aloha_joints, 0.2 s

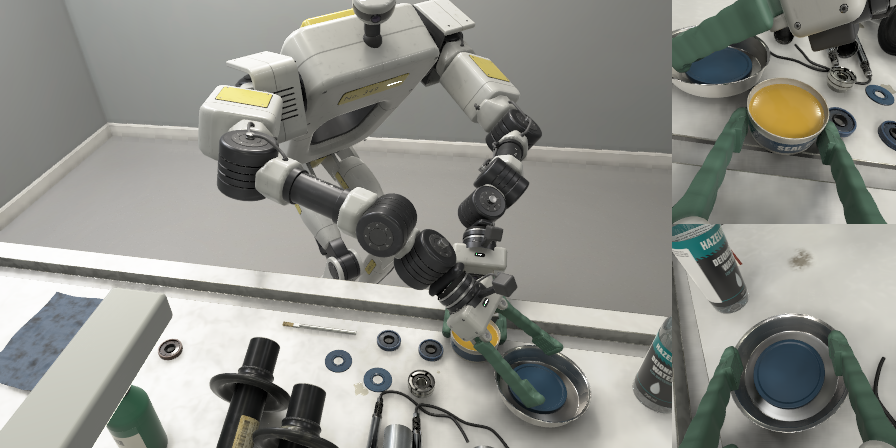R joints -43 146 73 68 -27 -1 -75, 946 -248 900, 75 34 -57, 41 -91 0, 96. L joints 108 -7 -68 60 -27 -29 -110, 808 -245 859, 62 -64 -45, -72 -70 1, 76. Torso joints 238. Camera 1191 -752 1572, -68 41 -61, 55 83 -5
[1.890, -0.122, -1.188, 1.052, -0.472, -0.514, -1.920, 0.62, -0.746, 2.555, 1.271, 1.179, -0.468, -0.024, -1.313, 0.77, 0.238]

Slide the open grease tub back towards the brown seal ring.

[1.885, -0.127, -1.185, 1.036, -0.473, -0.497, -1.920, 0.51, -0.684, 2.524, 1.254, 1.228, -0.536, 0.037, -1.323, 0.77, 0.238]
